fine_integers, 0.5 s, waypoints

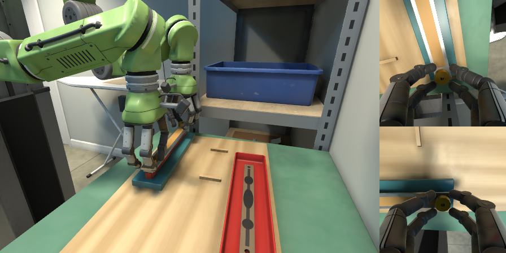R 437 -155 70, 0 0 -100, -8 -100 0, 22, tips 18 -19 146, 18 19 146, -18 18 147, -18 -19 147. L 456 74 71, 0 0 -100, -94 34 0, 21, tips 18 18 147, 18 -19 146, -18 -19 147, -18 19 146. Base. Camera 598 -518 297, -18 91 -37, 98 19 -1
43740,-15519,6992,-31391,1191,11,2151,1818,-1883,14634,1842,1869,14641,-1842,1840,14663,-1842,-1884,14656,45642,7409,7062,18001,-25724,7,2125,1844,1837,14679,1842,-1888,14635,-1842,-1881,14653,-1842,1883,14639,0,0,0

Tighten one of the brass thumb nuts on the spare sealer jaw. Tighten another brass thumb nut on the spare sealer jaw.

43747,-15479,7037,-31408,-354,7,1313,1818,-1482,14634,1842,1369,14641,-1842,1340,14663,-1842,-1384,14656,45655,7390,7004,19184,-24859,-24,1287,1844,1337,14679,1842,-1488,14635,-1842,-1381,14653,-1842,1483,14639,1,-11,-1
